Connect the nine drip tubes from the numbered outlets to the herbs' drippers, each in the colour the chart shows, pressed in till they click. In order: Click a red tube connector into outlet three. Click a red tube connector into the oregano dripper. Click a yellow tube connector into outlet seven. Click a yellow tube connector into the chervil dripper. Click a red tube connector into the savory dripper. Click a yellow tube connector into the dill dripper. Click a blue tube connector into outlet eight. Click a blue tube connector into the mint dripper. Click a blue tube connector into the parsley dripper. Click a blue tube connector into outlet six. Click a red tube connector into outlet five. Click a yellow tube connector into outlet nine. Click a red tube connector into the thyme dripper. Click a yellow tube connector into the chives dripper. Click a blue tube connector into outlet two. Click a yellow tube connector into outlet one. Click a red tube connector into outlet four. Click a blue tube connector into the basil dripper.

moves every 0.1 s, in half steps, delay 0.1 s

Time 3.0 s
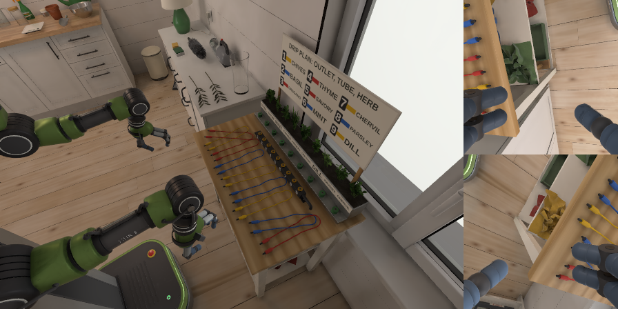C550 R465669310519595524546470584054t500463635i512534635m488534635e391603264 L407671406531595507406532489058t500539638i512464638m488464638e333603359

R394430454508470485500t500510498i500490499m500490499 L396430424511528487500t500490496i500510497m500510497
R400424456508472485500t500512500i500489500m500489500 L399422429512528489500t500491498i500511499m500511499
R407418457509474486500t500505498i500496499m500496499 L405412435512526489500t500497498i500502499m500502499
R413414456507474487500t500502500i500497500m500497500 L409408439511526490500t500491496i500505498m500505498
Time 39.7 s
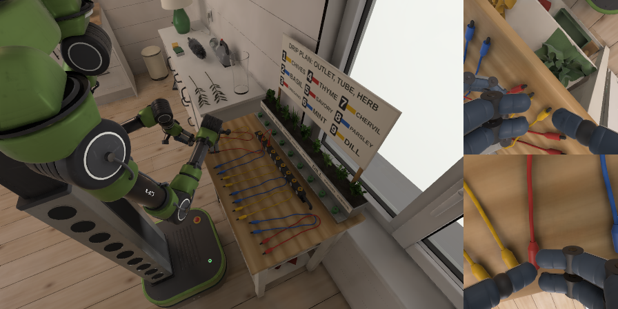C550 R462705428493600498518500402002t500487630i512506631m488506631e442659328 L435692428549587498424544547019t500518629i512483631m488483631e341645393

R489478513t500497500m500505500
R487476514
R488476515
R490478512
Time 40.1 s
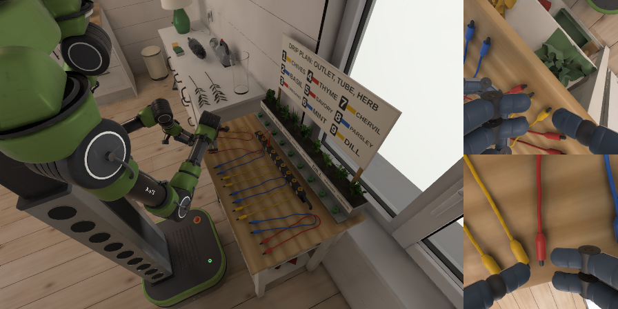C550 R461701430493600499518500402018t500482629i512517631m488517631e442659330 L435692428549587498423544547019t500518629i512483631m488483631e341645393

hold
R496494502
hold
hold
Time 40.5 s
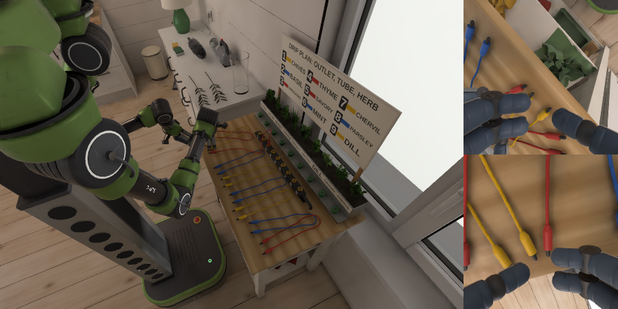C550 R459698432494600498518500402018t500482629i512517631m488517631e442658332 L435692428549587498423544547019t500518629i512483631m488483631e341645393

hold
R507520492501504502500
R513536486501508502500
R516550483501510502500
R513550486
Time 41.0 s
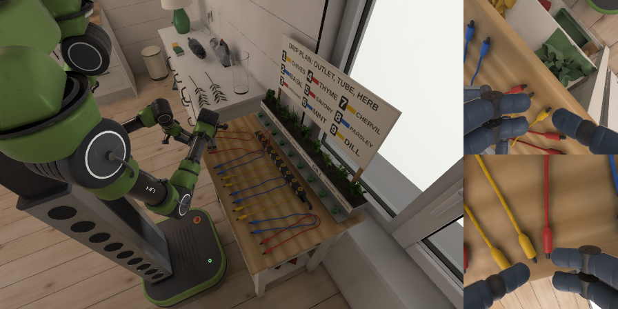C550 R460701431493600499516500401018t500482629i512517631m488517631e442658331 L435692428549587498424544547019t500518629i512483631m488483631e341645393

R508546489
R503540494
R503532496
R501526497
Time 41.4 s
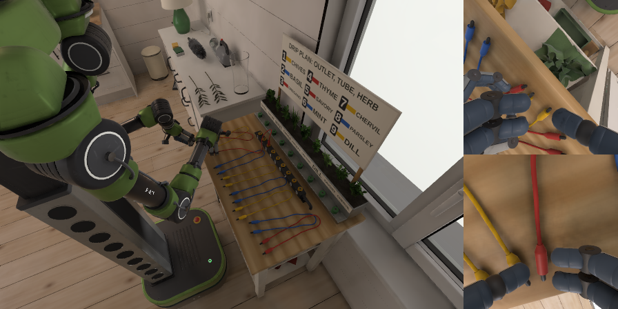C550 R462709430492600499513500401018t500482629i512517631m488517631e442659328 L435692428549587498424544547019t500518629i512483631m488483631e341645393

R500518496
R501512493
R501508493
R502506492
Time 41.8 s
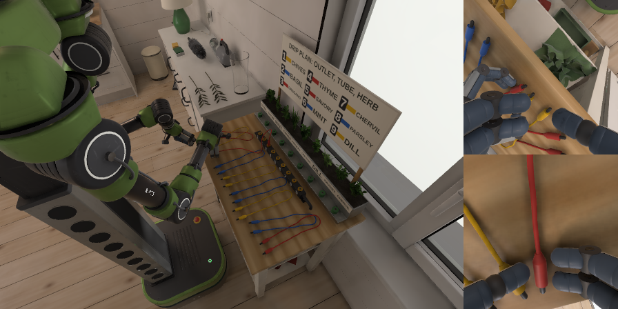C550 R462712429492600499513500401018t500482629i512517631m488517631e442659328 L435692428549587498423544547019t500518629i512483631m488483631e341645393

R501510493
R501512493
R501512493
hold
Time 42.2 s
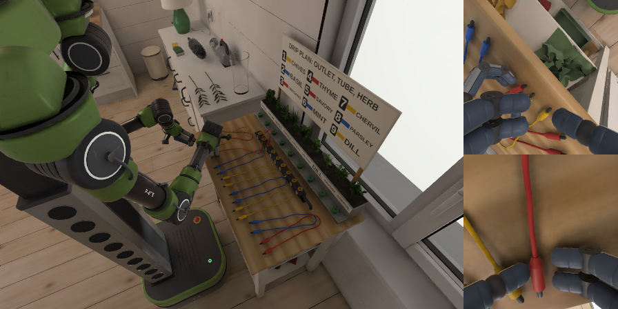C550 R462713429493600500513501401018t500482629i512517631m488517631e441659327 L435692428549587498424544547019t500518629i512483631m488483631e341645393

hold
Rt500503501i500496500m500495500
Rt500504501i500495500
Rt500504501m500495500
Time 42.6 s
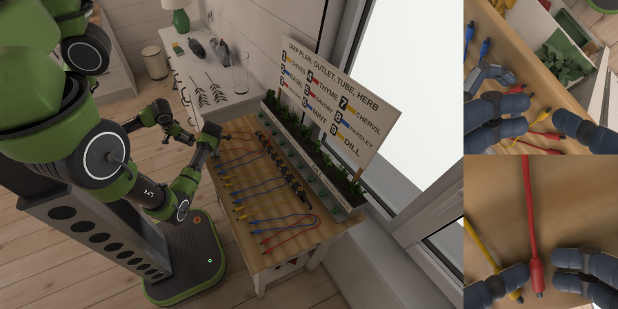C550 R462713429493600500513501401017t500483629i512516630m488516631e441659327 L435692428549587498424545547019t500518629i512483631m488483631e341645393

R499510494t500504501i500495501m500495500
Rt500504501i500495501m500495500
Rt500499500i500498500m500500499
Rt500506496i500496497m500495496
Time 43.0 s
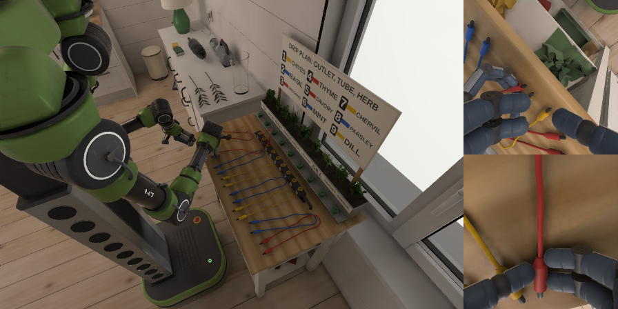C550 R462713429493600500513501401007t500487629i512511631m488511632e441659327 L435692428549587498424544547019t500518629i512483631m488483631e341645393

Rt500512491i500491494m500490493
Rt500517488i500488492m500486491
R500508496m500487492
R500508496t500514491
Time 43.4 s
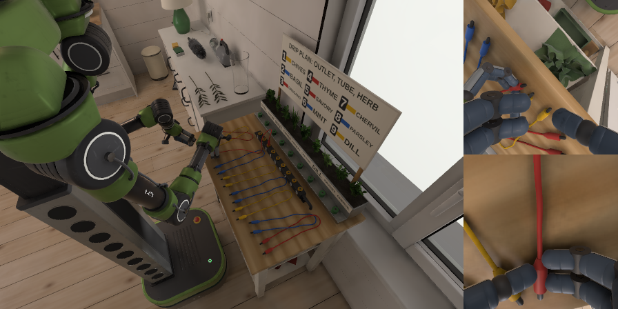C550 R462713428493600500513501401004t500489626i512510629m488510630e441659327 L435692428549587498424544547019t500518629i512483631m488483631e341645393

Rm500487493
R500506496
R500498496
R500490496
R500480496
